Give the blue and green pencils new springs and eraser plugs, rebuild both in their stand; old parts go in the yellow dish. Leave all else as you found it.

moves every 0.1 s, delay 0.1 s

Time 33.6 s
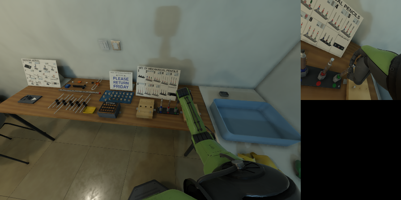C545 R557646393503600508538492592000t518536606i521553608m507545563r490543556e561617296 E483545

R501498500t501506498i499495497
R501498500t500505498i499496498
R501498499t500506497i500496497
hold
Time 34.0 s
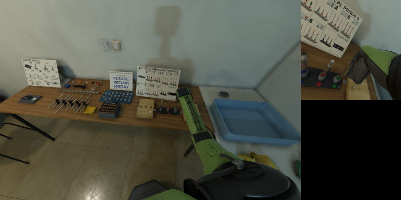C545 R557645393503600508539491592000t519539605i520549606m507545563r490543556e561616296 E483545

R501500499t500508496i501494497
hold
hold
Ri501493497
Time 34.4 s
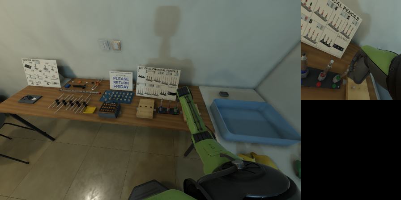C545 R557644393503600508539491592000t518539605i520549606m507545563r490543556e561616296 E483545

Rt500507497i500494497
R501503500t500506497i500495497
Ri501495497
R501504499t500506498
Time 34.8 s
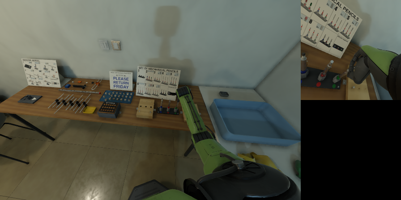C545 R557644394503600508539491592000t518539606i521549607m507545563r490543556e561616296 E483545

R500505499i498496498
R500506500t500505498i498497498
R500505500500500500500
hold
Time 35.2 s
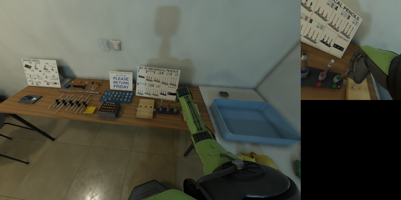C545 R556645394503600508539491592000t518540606i521549607m507545563r490543556e561617296 E483545

hold
R500500500500500500500 B500500500
hold
hold
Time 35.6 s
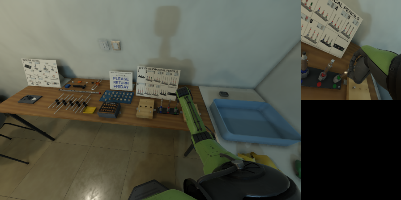C545 R556645394503600508538491592000t518540606i521549607m507545563r490543556e561617296 E483545

R501501500
hold
hold
hold
